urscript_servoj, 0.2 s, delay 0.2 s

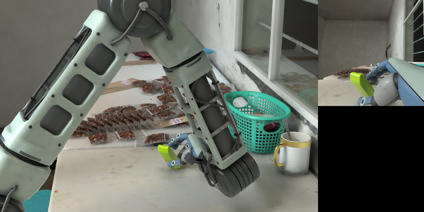R joints -16 32 -4 123 81 91 -118, 640 228 62, -62 57 -53, 21 78 59, 38, tips 13 14 104, 20 64 105, 6 65 105, -9 34 56, -18 33 50. Camera 475 -950 562, 11 95 -30, 99 -11 0
servoj([-0.2788, 0.5642, -0.0624, 2.1462, 1.4157, 1.5965, -2.0646])
rq_move(136)
set_thumb([0.013, 0.014, 0.104])
set_index([0.020, 0.064, 0.105])
set_middle([0.006, 0.065, 0.105])
set_ring([-0.009, 0.034, 0.056])
set_little([-0.018, 0.033, 0.050])

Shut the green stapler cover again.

servoj([-0.2870, 0.5623, -0.0561, 2.1585, 1.4261, 1.5868, -2.0736])
rq_move(135)
set_thumb([0.013, 0.014, 0.105])
set_middle([0.005, 0.064, 0.105])
